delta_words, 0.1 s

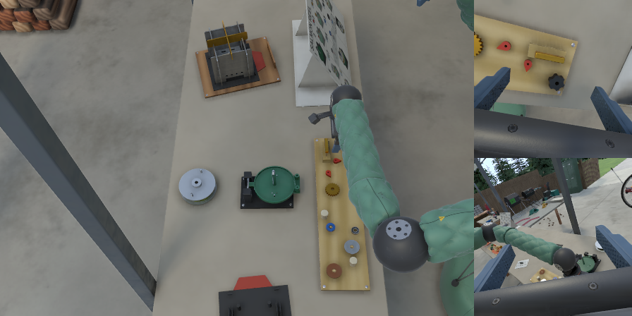R 334 923 1092, -74 7 -66, -66 12 75, 110. L 170 1348 962, -9 98 18, 3 -18 98, 110. Camera 1484, -9 83 55, 99 10 0

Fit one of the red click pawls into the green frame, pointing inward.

R right 0 tipaway 0 L right 3 up 2 near 10 tipnear 4 cw 1 tipright 2
